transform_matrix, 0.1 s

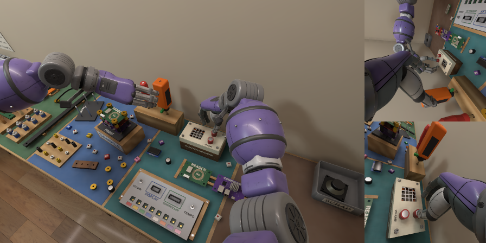R 622 -36 100, 0 0 -100, 48 88 0, 31, tips 16 23 124, 24 69 125, 7 69 125, -10 40 66. L 531 154 232, 71 -8 -70, 8 100 -3, 80, tips 15 1 124, 21 -94 125, 4 -94 126, -13 -95 122. Base. Camera 183 -197 630, 58 36 -74, 45 -89 -7
right matrix: -0.877 0.481 0.004 0.622 0.481 0.877 0.000 -0.036 -0.004 0.002 -1.000 0.100; gripper: 0.031; thumb: 0.016 0.023 0.124; index: 0.024 0.069 0.125; middle: 0.007 0.069 0.125; ring: -0.010 0.040 0.066
left matrix: -0.699 0.081 0.711 0.531 0.038 0.996 -0.077 0.154 -0.714 -0.027 -0.699 0.232; gripper: 0.080; thumb: 0.015 0.001 0.124; index: 0.021 -0.094 0.125; middle: 0.004 -0.094 0.126; ring: -0.013 -0.095 0.122
base: 0.000 0.000 0.000

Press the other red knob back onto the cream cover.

right matrix: -0.877 0.480 0.001 0.621 0.480 0.877 0.001 -0.036 0.000 0.001 -1.000 0.084; gripper: 0.030; thumb: 0.015 0.025 0.125; middle: 0.007 0.070 0.125
left matrix: -0.700 0.081 0.710 0.533 0.038 0.996 -0.077 0.155 -0.713 -0.027 -0.700 0.231; thumb: 0.015 0.000 0.125; index: 0.021 -0.095 0.126
